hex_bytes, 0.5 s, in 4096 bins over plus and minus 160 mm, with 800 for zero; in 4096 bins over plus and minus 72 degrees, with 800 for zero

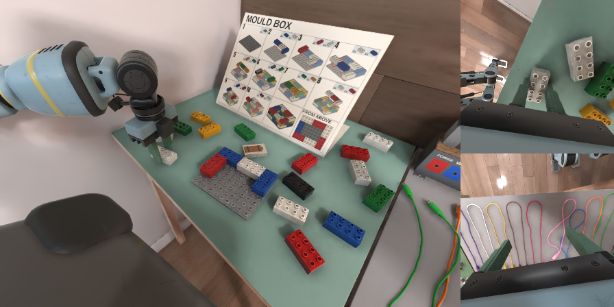R 464 218 -114, 1 100 -1, -82 1 57, 110. L -177 357 372, -1 100 0, 48 1 88, 31. Base. Head 35 44. Camera 374, 0 69 72, 100 0 0

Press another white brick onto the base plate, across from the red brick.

80080080080080080000063E7C65727FF7FB689FF2800800800800800
